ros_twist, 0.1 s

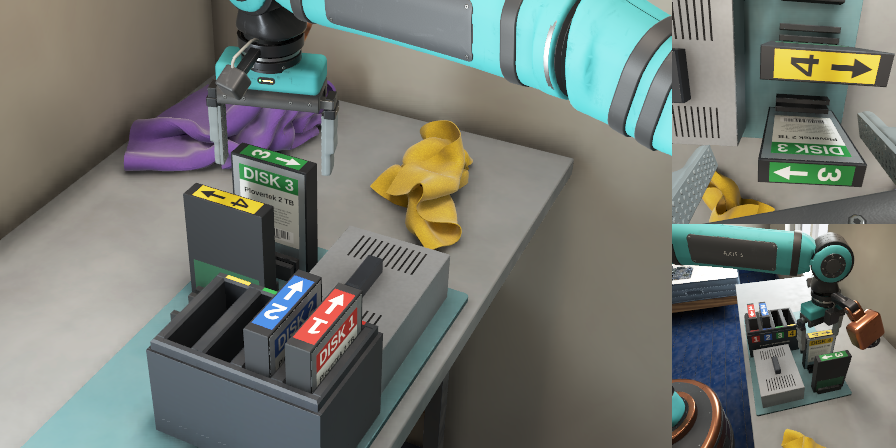R 585 -410 190, 0 1 -100, 100 -10 0, 110. Camera 420 631 839, 7 -81 -58, -100 -9 0

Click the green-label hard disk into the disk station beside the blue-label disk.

twist: {linear: {x: 0.018, y: -0.113, z: -0.007}, angular: {x: 0.00, y: -0.02, z: -0.57}}
gripper: {position: 0.110}
